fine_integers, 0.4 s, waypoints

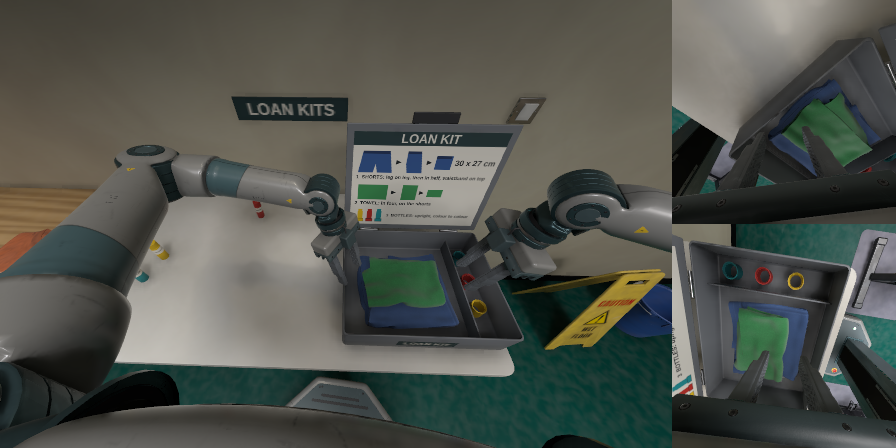R 428 -270 242, 3 21 -98, -99 -10 -5, 50. L 449 8 161, -12 -28 -95, 88 -48 3, 60. Base. Head 7 49. Camera 133 8 721, 65 8 -75, 12 -99 0
42791,-26966,24159,-21979,19844,1713,4960,44921,790,16134,25289,14881,-3700,6023,0,0,0,1211,8510

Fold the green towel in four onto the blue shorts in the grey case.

42783,-26944,24164,-21981,19848,1710,4960,47893,4690,16066,20195,18687,-5131,6023,-3,-11,1,1208,8496
